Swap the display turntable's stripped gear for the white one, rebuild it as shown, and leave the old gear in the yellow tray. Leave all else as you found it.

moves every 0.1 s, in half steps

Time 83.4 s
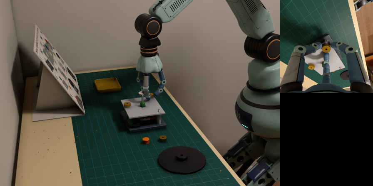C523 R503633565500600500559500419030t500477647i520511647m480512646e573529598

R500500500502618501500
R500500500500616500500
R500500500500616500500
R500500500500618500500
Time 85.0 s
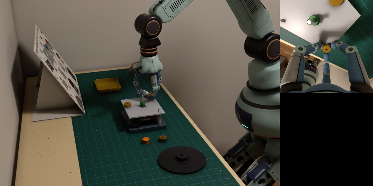C523 R504633565500600500478500598030t500477647i520511647m480512646e572529598

R500500500502618501500
R500500500502620501500t500505500i494497499m504497500
R500502500502618501500
R500502500502608501500t500505500
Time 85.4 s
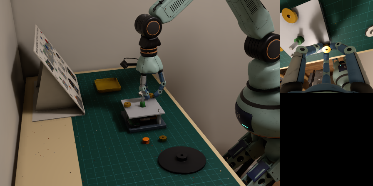C523 R503633565500600500563500578023t500481647i517509647m483510647e572530598

R500502500500568500500t500505500i500500499m504498500
Rt500505498i493497497m506496497
R502500501500504500500t500509495i487494494m511493494
R502500501t500512493i482491491m515490491
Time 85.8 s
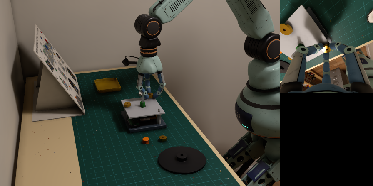C523 R503633565500600500577500564020t500482647i516508646m484509646e572530598

Rt500509495i487494494m511494494
R500500500500492500500t500509496
R500500500500450500500
R500498500500406500500
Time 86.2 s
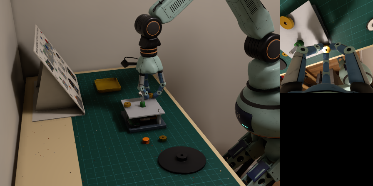C523 R503633566500600500558500581019t500483646i515509646m484508646e572530598

R501498498498384499500m512495494
R501500498498382499500t500510495i487492493m514494493
R500500500498384499500t500511495i485491492m516493492
R502498501498382499500t500512494i485490491m517493491
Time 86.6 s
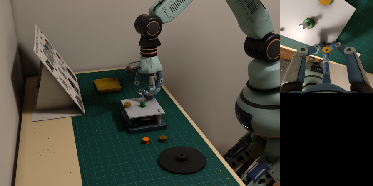C523 R503633565500600500473500596019t500483646i515510646m484508646e572530598

R500498500498380499500
R500500500500382500500
R500500500500380500500
R500498500498380499500
